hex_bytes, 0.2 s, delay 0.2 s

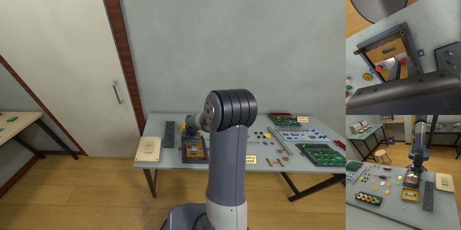R 107 643 451, 0 100 1, -99 0 12, 19. Base. Camera 1504, 0 64 77, 100 0 0

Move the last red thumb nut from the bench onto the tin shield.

80180282C800800800E1E800800800
